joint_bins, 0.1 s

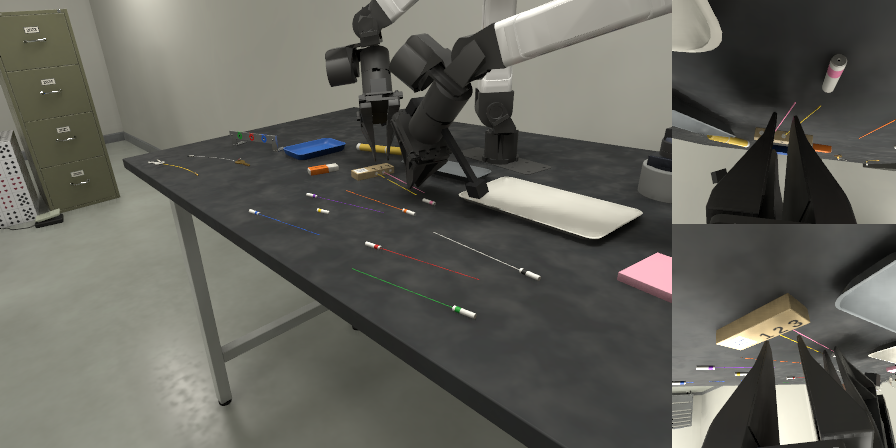R joints -37 0 126 60 54 -99, 286 -391 887, 29 52 -81, -87 50 1, 22. L joints 63 57 51 34 70 -25, 301 -263 868, -4 -68 -74, 100 -8 2, 13. Camera 767 356 1142, -40 -82 -41, -88 47 -8

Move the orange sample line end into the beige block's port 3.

128 128 127 129 128 128 96 128 128 127 130 128 128 43
